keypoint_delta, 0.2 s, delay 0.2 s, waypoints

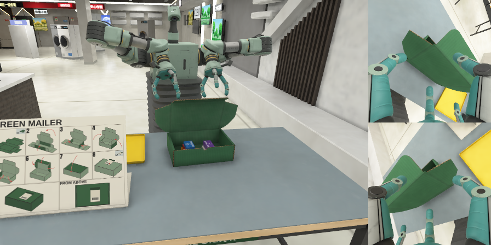R -57 285 1017, 23 76 -61, -42 64 64, 104, tips 0 -59 147, 52 30 147, -52 30 147. L 153 286 1070, 9 76 -65, -7 -64 -76, 104, tips 0 60 147, 52 -30 147, -52 -30 147. Base. Camera 553, 1 39 92, 100 -2 0

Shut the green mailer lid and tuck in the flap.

R527502440481553520471510560i500500500m500500500 L520502429489552526496510564t500500500i500500500m500500500 B500500499
